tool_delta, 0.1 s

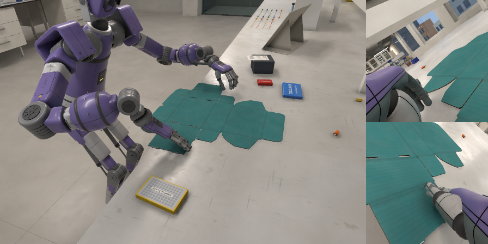R -97 577 704, -13 99 -2, 99 13 11, 30, tips 55 104 75, 27 144 97, 4 154 101, -18 145 97. L 209 553 1147, 29 90 -33, -58 44 69, 39, tips 14 -20 124, 21 -74 125, 4 -74 125, -12 -75 122. Base. Camera 1479, -1 55 83, 100 2 0

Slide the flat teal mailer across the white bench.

R507488503501500499498t501500500i500502497m501497503r500499501 L508516498496501500509t502509501i500500500m500499500r500500500 B500500500
